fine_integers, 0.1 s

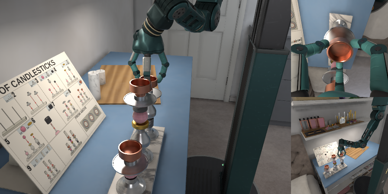R 274 349 989, 0 0 -100, -94 34 0, 54, tips 0 -35 152, 31 18 152, -30 17 152. Base. Camera 112 1040 1285, 21 -87 -45, -97 -24 1
27433,34939,98896,-18027,25696,62,5368,0,-3479,15214,3105,1792,15210,-3011,1739,15224,0,0,0

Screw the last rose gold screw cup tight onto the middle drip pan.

27407,35052,98984,-21731,22660,66,6178,0,-3950,15210,3337,1954,15210,-3411,2039,15224,-11,-1,2
